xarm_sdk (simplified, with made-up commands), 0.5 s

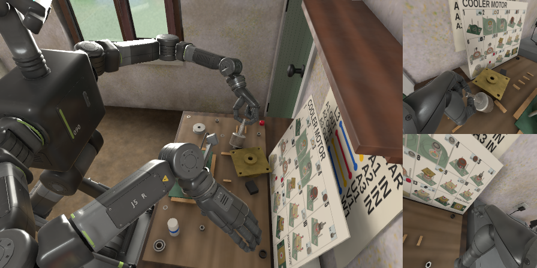R 550 -244 164, 0 0 -100, 94 -34 0, 96, tips 15 -19 119, 21 113 120, 4 113 121, -12 113 118, -27 105 101. L 574 187 90, -16 -57 -81, -96 28 0, 1, tips 17 -35 107, 19 -56 109, 6 -45 63, -10 -43 56, -22 -42 51. Base. Camera 546 -530 744, -13 70 -70, 99 15 -3
right.set_servo_cartesian([549.9, -244.4, 164.4, 179.9, 0.1, 70.3])
right.set_gripper_position(850)
right.move_thumb(15.0, -18.7, 119.3)
right.move_index(20.9, 112.6, 120.3)
right.move_middle(3.6, 113.3, 121.4)
right.move_ring(-12.5, 113.3, 118.0)
right.move_little(-27.1, 105.4, 101.4)
left.set_servo_cartesian([574.3, 187.4, 90.2, -180.0, -36.1, -106.1])
left.set_gripper_position(5)
left.move_thumb(17.3, -34.9, 106.5)
left.move_index(18.6, -56.0, 108.8)
left.move_middle(6.4, -45.1, 62.8)
left.move_ring(-10.1, -43.3, 55.8)
left.move_little(-22.0, -41.7, 50.6)
base.move(0.0, 0.0, 0.0)

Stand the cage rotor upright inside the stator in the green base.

right.set_servo_cartesian([549.9, -244.2, 164.3, 179.9, 0.1, 70.3])
right.move_index(21.2, 113.1, 119.7)
right.move_middle(3.6, 113.2, 121.5)
right.move_ring(-12.5, 113.0, 118.2)
right.move_little(-28.0, 108.6, 98.9)
left.set_servo_cartesian([569.5, 170.3, 101.7, -179.9, -22.6, -106.1])
left.set_gripper_position(0)
left.move_thumb(21.3, -59.0, 90.5)
left.move_index(24.5, -33.0, 90.7)
left.move_middle(6.4, -44.4, 62.6)
left.move_ring(-10.2, -43.5, 55.6)
left.move_little(-21.6, -41.7, 50.5)
